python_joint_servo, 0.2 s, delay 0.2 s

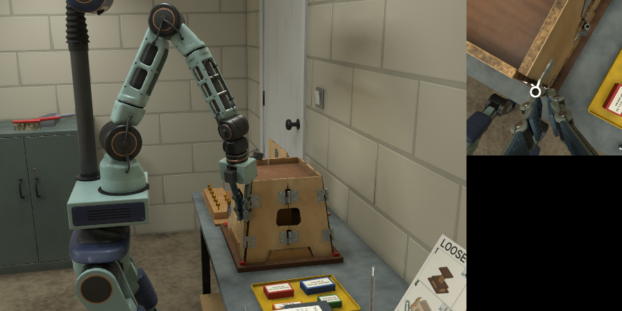R joints -14 20 -30 136 42 29 -97, 382 -42 180, 11 13 -99, 70 -71 -1, 11. Torso joints 407. Base. Camera 115 -1492 742, 16 96 -25, 99 -17 -2
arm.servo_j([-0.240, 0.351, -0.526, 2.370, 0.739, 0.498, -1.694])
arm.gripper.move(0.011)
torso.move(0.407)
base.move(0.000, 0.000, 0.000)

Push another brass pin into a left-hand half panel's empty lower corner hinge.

arm.servo_j([-0.214, 0.372, -0.501, 2.367, 0.772, 0.482, -1.730])
arm.gripper.move(0.000)
